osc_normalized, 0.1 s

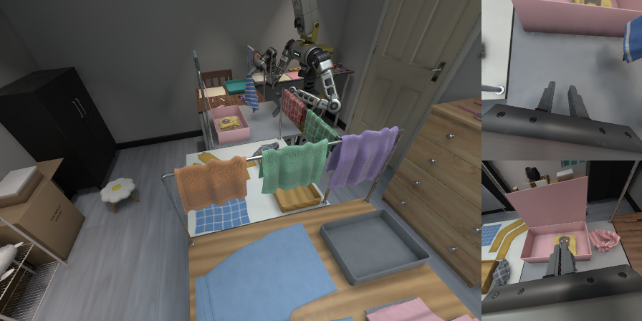R 452 -16 1136, 81 14 -56, 16 -99 -1, 2. L 321 169 890, 58 -13 -81, -22 -98 0, 26. Base. Camera 802 1453 1583, -12 -76 -64, -98 21 -6

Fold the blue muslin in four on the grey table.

[0.000, 0.000, 0.000, 0.000, 0.000, 0.000, 0.95, 0.000, 0.000, 0.000, 0.000, 0.000, 0.000, 0.52, 0.000, 0.000, 0.000]
